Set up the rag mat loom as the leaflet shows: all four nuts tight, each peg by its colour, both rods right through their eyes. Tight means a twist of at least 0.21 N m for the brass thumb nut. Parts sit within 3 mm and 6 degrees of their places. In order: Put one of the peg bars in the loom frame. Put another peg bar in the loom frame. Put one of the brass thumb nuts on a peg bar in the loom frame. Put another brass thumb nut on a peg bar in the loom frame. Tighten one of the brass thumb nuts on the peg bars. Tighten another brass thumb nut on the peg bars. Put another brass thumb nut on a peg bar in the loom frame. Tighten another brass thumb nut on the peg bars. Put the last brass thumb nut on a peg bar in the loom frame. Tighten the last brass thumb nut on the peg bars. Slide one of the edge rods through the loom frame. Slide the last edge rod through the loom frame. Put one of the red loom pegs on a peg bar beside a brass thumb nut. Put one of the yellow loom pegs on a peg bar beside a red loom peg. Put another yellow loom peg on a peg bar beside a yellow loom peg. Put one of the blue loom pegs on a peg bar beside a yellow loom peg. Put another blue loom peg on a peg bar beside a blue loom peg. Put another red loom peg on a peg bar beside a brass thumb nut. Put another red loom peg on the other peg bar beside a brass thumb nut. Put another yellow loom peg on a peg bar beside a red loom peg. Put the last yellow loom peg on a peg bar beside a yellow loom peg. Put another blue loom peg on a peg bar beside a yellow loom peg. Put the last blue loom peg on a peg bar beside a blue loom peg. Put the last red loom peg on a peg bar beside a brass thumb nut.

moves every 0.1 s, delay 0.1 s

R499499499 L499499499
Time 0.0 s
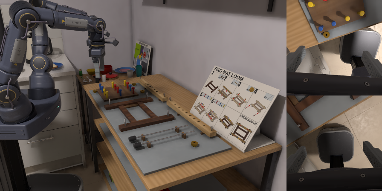C522 R446591552500600500497500400110e386517504 L424595646500600500497500400110e350512639

B503497504
B509491513
B519482526
B528473539
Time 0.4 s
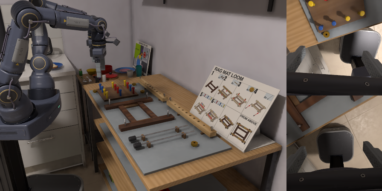C522 R450590553500600500501500400110e392517502 L424595646500600500501500400110e351512636

B537466549
B541462556
B546459562
B548457564
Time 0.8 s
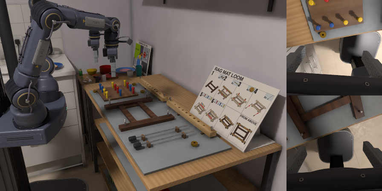C522 R467590556500600500518500402110e419517496 L426595643500600500517500401110e356512621

B546458561
B542461558
B537466551
B531471543
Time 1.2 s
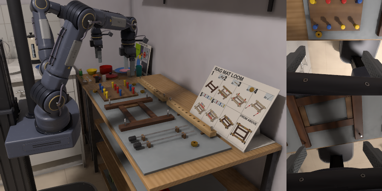C522 R485590562500600500534500406110e447517495 L430595641500600500534500406110e363512607

B522479530
B512489516
hold
hold
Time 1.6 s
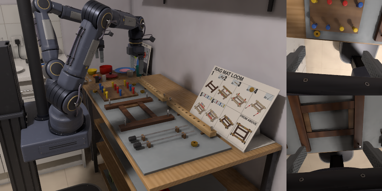C522 R491590565500600500540500408110e457516496 L431595640500600500539500408110e366512602

hold
hold
hold
hold
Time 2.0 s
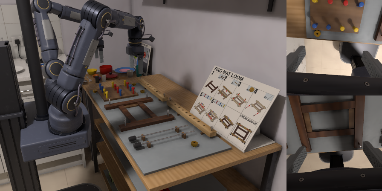C522 R490590565500600500540500408110e457517496 L431595641500600500539500408110e367512603

hold
R508505497500494500460 L509504500500505500460
R519512495500487500460 L520509502500511500460
R531521493500480500460 L532515505500518500460
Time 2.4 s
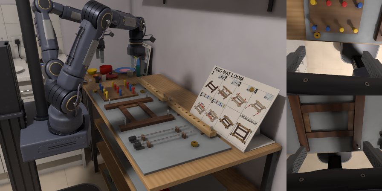C522 R494593564500600500548500412110e459518496 L435597641499600500532500405103e371513605

R539525491500474500500 L540519507500522500460
R544529489500470500460 L546523507500526500471
R546531488501469499467 L549524507501527499500
R547532488501468499500 L549524508501528499500
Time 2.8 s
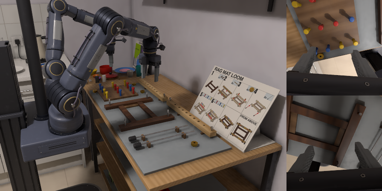C522 R513605560500600500580500439064e470525497 L454607645499600500496500400062e389517615

R549532488500467499500 L551524508500529499500
R549532489500467500500 L551524508500529499500
R547531489500467500500 L550524508501528499500
R547531488500467499500 L550524508501528499500
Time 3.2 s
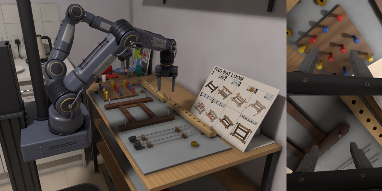C522 R534619555499600500599501484060e484538499 L476618648499600500455500411060e409527624

R547531489501468499500 L550524509500528499500
R543529490501470499500 L550524509500528499500
R538525491500474499500 L550524509501528499500
R528518494500481499500 L545521507501525499500
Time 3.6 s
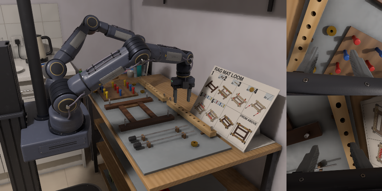C522 R553632551500600500596500528060e494555501 L498629652499600500422499437060e428545629

R518512496500487500500 L539518506501522499500
R509505497500493500500 L529514505500517499500
L519509503500511500500
L509503502501506500500
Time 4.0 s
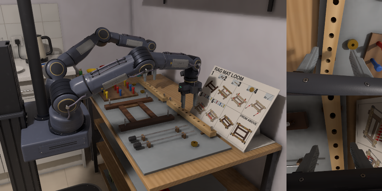C522 R558636550499600500592501540060e497561503 L512636654499600499409499459060e440560628

R498499499500500499500 L503500500501502499500
hold
hold
hold
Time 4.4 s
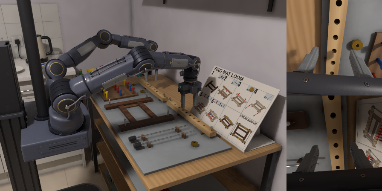C522 R558636550500600500592500540060e496561503 L513636654500600500408500461060e440560628

hold
L498498499
R498498500
hold
R499499499
hold
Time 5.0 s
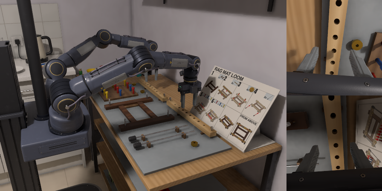C522 R558635550500600500592500540060e496560503 L513636654500600500408500461060e440560628

hold
R499507500 L499507499
R500515501 L498515499
R500521501 L498521499
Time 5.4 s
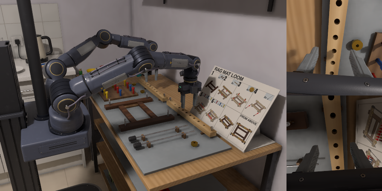C522 R558638550500600500592500540060e497562503 L513638654500600500408500461060e440561628

R500522500 L498522499
R499522500 L498522500
R499519500 L499519500
R499516500 L499516499
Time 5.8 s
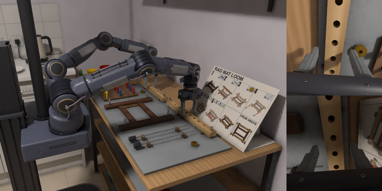C522 R558647550500600500592500540060e498567504 L512647654500600500408500461060e441565629

R499512499 L499511499
R499507499 L499506499
hold
R499499499
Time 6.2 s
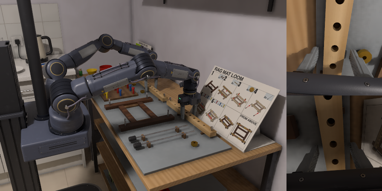C522 R558652550500600500592500540060e499569505 L512652654500600500408500461060e442567629

R499498499501499500460 L499499499500500500460
R499499499500499500460 L499499499500500500460
R499499499500500500460 L499499499500500500460
hold
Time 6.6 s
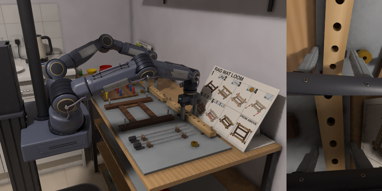C522 R558652550500600500591500541060e499569504 L512652654500600500408500461060e442567629

hold
R498499500500500500460 L499499499500500500460
R499499500500500500464 L499499499500500500490
L499499499500500500490
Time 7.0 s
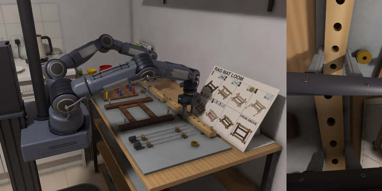C522 R558652550500600500592500540036e499569504 L512652654500600500408500461036e442567629

L499499499500500500490
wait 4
R499491499
R499481499
R498468500
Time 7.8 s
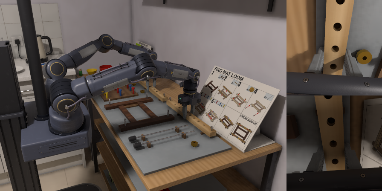C522 R558650550500600500592500540036e498567504 L512652654500600500408500461036e442567629

R495461501
R483463509
R470472517
R461484523
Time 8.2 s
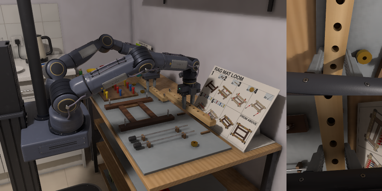C522 R554635553500600500592500540036e494556503 L512652654500600500408500461036e442567629

R459494524500501500500e491484503
R465498520e494490504
R477498512e496494504
R488499506e498498504
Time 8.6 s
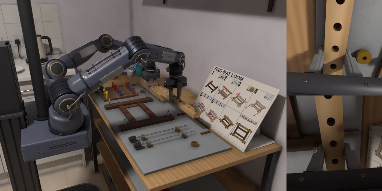C522 R539633562500600500592500539036e491550504 L512652654500600500408500461036e442567629

hold
hold
hold
hold
R492499506
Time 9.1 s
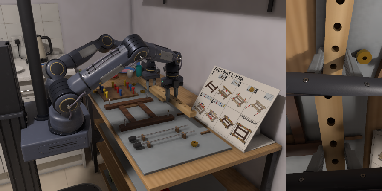C522 R537633563500600500592500539036e490549505 L512652654500600500408500461036e442567629

R484499514
R476499522
R472500526
R470501529
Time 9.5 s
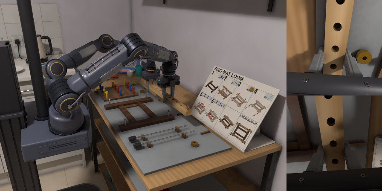C522 R530633571500600500592500539036e488548510 L512652654500600500408500461036e442567629

R471501527
R477506521
R485511513
R493511506
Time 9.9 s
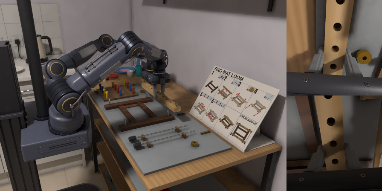C522 R519636581500600500592500539036e485549516 L512652654500600500408500461036e442567629

R497508501
R499506499
R500505498
R500506499
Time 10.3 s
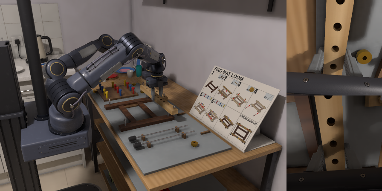C522 R518640582500600500592500539036e486550517 L512652654500600500408500461036e442567629

R499505499
R499503499
hold
hold
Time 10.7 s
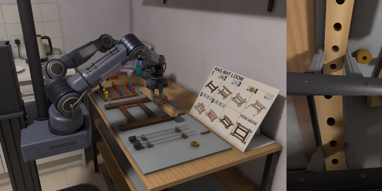C522 R518642582500600500592500539036e486551518 L512652654500600500408500461036e442567629

hold
hold
hold
R500498498
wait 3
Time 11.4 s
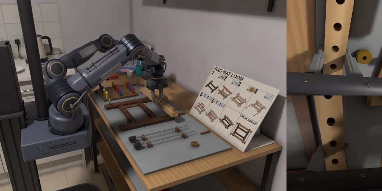C522 R518642582500600500592500539036e486551518 L512652654500600500408500461036e442567629

R499505499
R499511499
R499514499
R499512499
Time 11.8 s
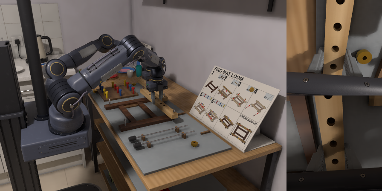C522 R518646582500600500592500539036e487553518 L512652654500600500408500461036e442567629

R499510499
R500507499
R500503499
hold
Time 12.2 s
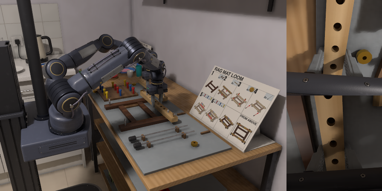C522 R518649582500600500592500539036e488555519 L512652654500600500408500461036e442567629

hold
R499501499500500500514
hold
hold
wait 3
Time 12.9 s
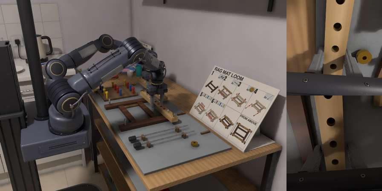C522 R518650582500600500592500539050e488555519 L512652654500600500408500461036e442567629

R499493499 L499495499
R499482499 L499488499
R500469496 L499476499
R501457491 L499465499
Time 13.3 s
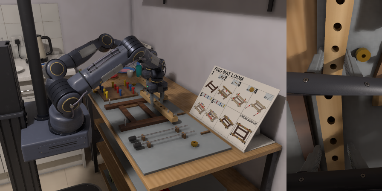C522 R518643582500600500592500539050e486551517 L512647654500600500408500461036e441565629

R502459476 L495461492
R505473457 L487465480
R508485444 L480475468
R509490439 L475487459
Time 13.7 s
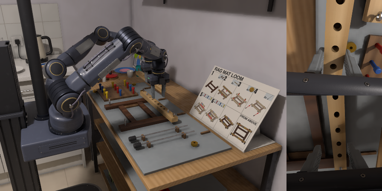C522 R521630566500600500592500539050e484540503 L508633647500600500408500461036e435551627

R508492438 L471496456
R508493440 L470499456
R507492442e493489459 L470499455
R507492446 L471498455
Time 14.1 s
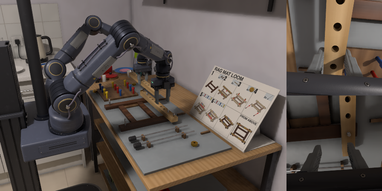C522 R524627540500600500592500539050e481533484 L495633628500600500408500461036e426537623

R505494457 L472498457
R504496469 L471499457
R502497483 L471499457
R500499493 L471499457
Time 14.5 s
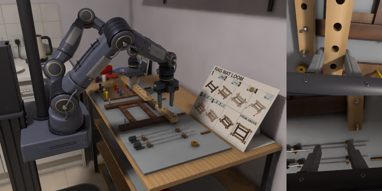C522 R526625526500600500592500539050e477531476 L483633609500600500408500461036e419528617

L472499457e490488490
L473499459
L477498465
L483498475
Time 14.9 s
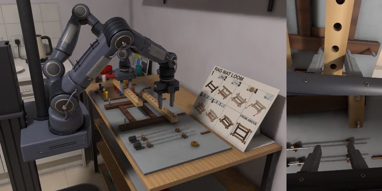C522 R526625526500600500592500539050e477531475 L472633592500600501408500461036e415523612

L490499486
L495499494
hold
hold
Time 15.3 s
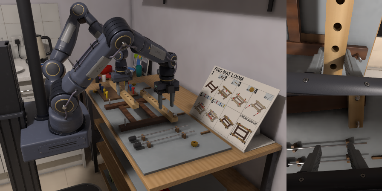C522 R526625526500600500592500539050e477531476 L469633589500600500408500461036e414522611

L499499500500499500500
hold
L499499500500500500500
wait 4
L497499489
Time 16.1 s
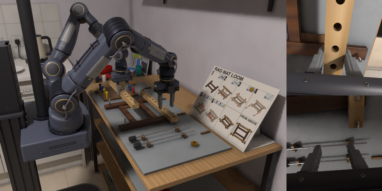C522 R526625526500600500592500539050e477531476 L469633589500600500408500460036e415522611

L494500476
L492500466
L492500461
L491501457
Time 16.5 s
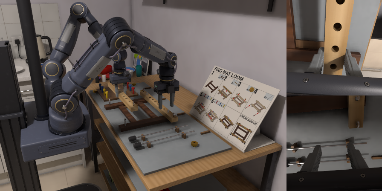C522 R526625526500600500592500539050e477531476 L467633578500600500408500460036e417521605

L491502458
L492505465
L493509472
L496510484
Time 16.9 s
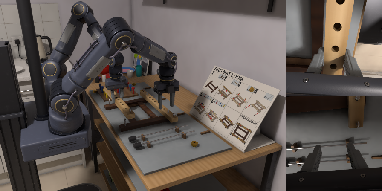C522 R526625526500600500592500539050e477531476 L464635561500600501408500460036e422521597

L497510494
L499508500
L499506501
L499506500
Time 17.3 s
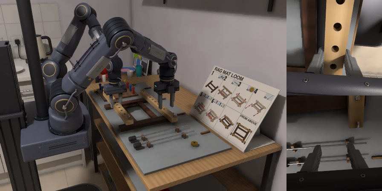C522 R526625526500600500592500539050e477531476 L463640559500600500408500461036e426523595

L499506500
hold
hold
L499499500
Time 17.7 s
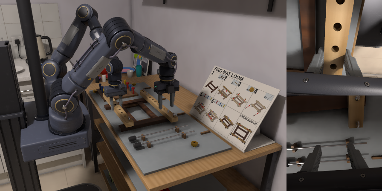C522 R526625526500600500592500539050e477531476 L463642559500600500408500461036e427524595

hold
hold
hold
L499499501
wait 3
L499505500
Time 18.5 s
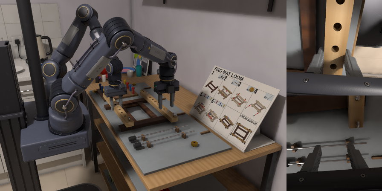C522 R526625526500600500592500539050e477531476 L463642559500600500408500461036e427524595

L499512500
L498515500
L498513500
L498510500
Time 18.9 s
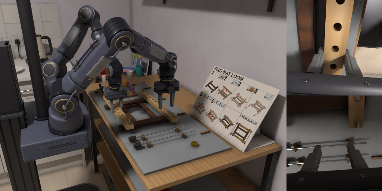C522 R526625526500600500592500539050e477531476 L463647559500600500408500461036e431526593

L499506500
L499503500
hold
hold
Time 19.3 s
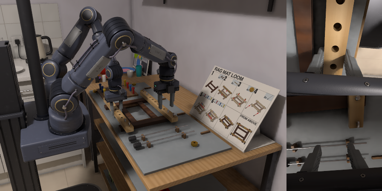C522 R526625526500600500592500539050e477531476 L463649559500600500408500461036e432527592

L499503500500500500514
hold
hold
hold
hold
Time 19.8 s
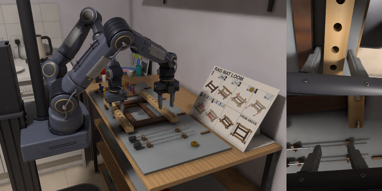C522 R526625526500600500592500539050e477531476 L463650559500600500408500461050e433527592

hold
R502500495500497500490 L499492500
R509503486500490500500 L499481500
R518506475500482500500 L500468505500495500490
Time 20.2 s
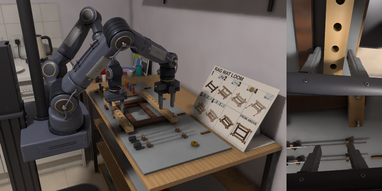C522 R528626523500600500589500545050e478531474 L463647559500600500408500461050e430526593

R526508464500475500500 L501458512500488500500
R532509457500470499500 L503463527499479500500
R535511453500468499500 L505480546499472500500
R535510454500468500500 L507495560500468500500
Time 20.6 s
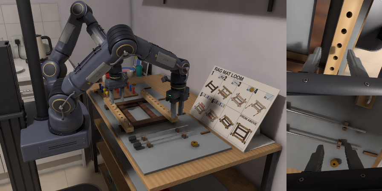C522 R541630506500600500563500577040e482538466 L465633570500600499423500437050e417519601

R533510455500469500500 L509500565501466500500
R526508465500475499500 L508500562501467500500
R518506474500482499500 L507500563501467500500
R509502486500489499500 L507501563500467500500
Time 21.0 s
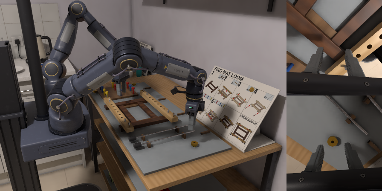C522 R553634489500600500530500595040e486546459 L469633598500600500463500407040e413520608

R503500494 L508501562500467500500
R500499499 L508500564501467500500
L508500564501467500500
L508501562500468500500
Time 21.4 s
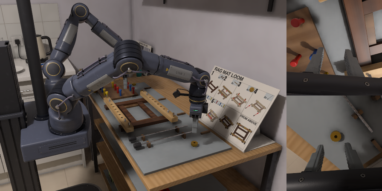C522 R554634488500600500527500596040e487547459 L473633624499600500512500401040e414524614

L508501563500467499500
L508501563501467499500
L508500563501466500500
L508500562500467500500
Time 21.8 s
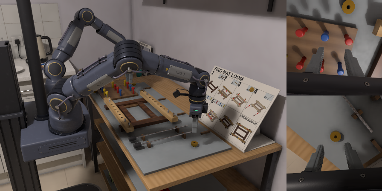C522 R554634488500600500527500596040e486547459 L477634651500600500558500418040e420531621

L508500563500467500500
L507500561501468500500
L507500556501470499500
L506500547501476499500
